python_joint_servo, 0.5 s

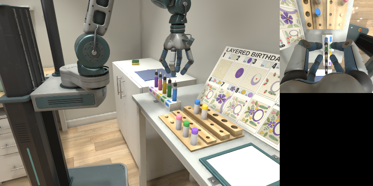R joints 55 -69 10 110 0 60 -134, 492 -49 185, 0 0 -100, -86 52 0, 41, tips 0 -30 157, 31 0 158, 0 30 157, -30 0 157. Torso joints 592. Base. Camera 255 -813 406, 9 92 -38, 99 -11 -3
arm.servo_j([0.957, -1.211, 0.169, 1.917, 0.002, 1.052, -2.345])
arm.gripper.move(0.041)
arm.move_thumb(0.000, -0.030, 0.157)
arm.move_index(0.031, 0.000, 0.158)
arm.move_middle(0.000, 0.030, 0.157)
arm.move_ring(-0.030, 0.000, 0.157)
torso.move(0.592)
base.move(0.000, 0.000, 0.000)

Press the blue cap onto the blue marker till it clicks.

arm.servo_j([0.949, -1.157, 0.188, 1.913, 0.003, 1.037, -2.112])
arm.gripper.move(0.031)
arm.move_thumb(0.000, -0.027, 0.157)
arm.move_index(0.026, 0.000, 0.158)
arm.move_middle(0.000, 0.026, 0.157)
arm.move_ring(-0.027, 0.000, 0.157)
